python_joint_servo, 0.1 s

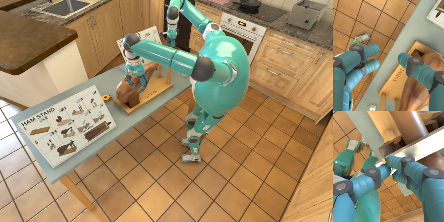R joints 107 67 -64 128 -62 94 -24, 301 -138 1116, -1 0 -100, 35 -94 -1, 0, tips 0 -5 142, 12 5 145, -12 14 147. L joints 135 77 -115 87 -57 92 11, 457 333 1169, -2 -1 -100, 96 -29 -2, 24, tips 0 21 146, 12 -20 146, -12 -20 146. Torso joints 484. Base. Camera 309 1025 1788, 0 -66 -75, -100 -5 5
right.servo_j([1.863, 1.173, -1.124, 2.225, -1.085, 1.643, -0.418])
right.gripper.move(0.000)
right.move_thumb(0.000, -0.005, 0.142)
right.move_index(0.012, 0.005, 0.145)
right.move_middle(-0.012, 0.014, 0.147)
left.servo_j([2.350, 1.348, -2.014, 1.521, -0.987, 1.598, 0.196])
left.gripper.move(0.024)
left.move_thumb(0.000, 0.021, 0.146)
left.move_index(0.012, -0.020, 0.146)
left.move_middle(-0.012, -0.020, 0.146)
torso.move(0.484)
base.move(0.000, 0.000, 0.000)

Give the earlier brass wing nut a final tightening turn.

right.servo_j([1.876, 1.175, -1.143, 2.232, -1.085, 1.627, -0.264])
right.move_thumb(0.000, 0.001, 0.140)
right.move_index(0.012, 0.001, 0.143)
right.move_middle(-0.012, 0.000, 0.142)
left.servo_j([2.352, 1.350, -2.014, 1.522, -0.988, 1.598, 0.196])
left.move_index(0.012, -0.020, 0.147)
